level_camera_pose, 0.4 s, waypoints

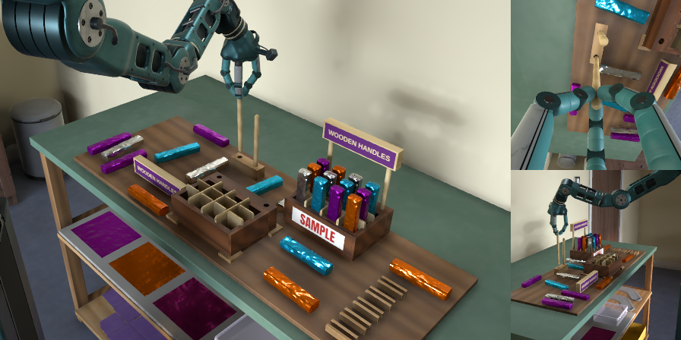R -26 593 1270, 0 100 0, -90 0 -43, 6, tips 0 -10 152, 9 5 152, -12 7 152. Base. Camera 834, 1 55 84, 100 -2 0
R493648568500600500410500457006t500500500i500500500m500500500 B500500500

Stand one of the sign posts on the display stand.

R493644568500600499409500458000t500512494i484491490m516490490 B501500500
